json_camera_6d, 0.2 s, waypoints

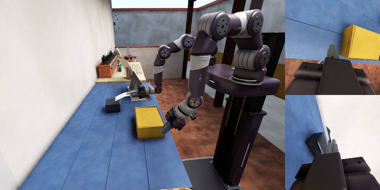R -103 -9 1071, -98 17 -11, -12 -91 -40, 0. L 105 177 702, -50 72 48, -10 -60 80, 0. Base. Camera 1344, -1 -92 -39
{"right": {"position": [-0.103, -0.009, 1.071], "rotation": [0.168, 0.379, -0.910, -0.117, -0.909, -0.400], "gripper": 0.000}, "left": {"position": [0.105, 0.177, 0.702], "rotation": [-0.858, -0.356, -0.370, -0.095, -0.598, 0.796], "gripper": 0.000}, "base": [0.000, 0.000, 0.000]}

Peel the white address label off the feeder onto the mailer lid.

{"right": {"position": [-0.102, -0.010, 1.071], "rotation": [0.168, 0.380, -0.909, -0.114, -0.909, -0.401], "gripper": 0.000}, "left": {"position": [0.106, 0.176, 0.703], "rotation": [-0.858, -0.357, -0.370, -0.095, -0.597, 0.796], "gripper": 0.000}, "base": [-0.026, 0.013, -0.032]}
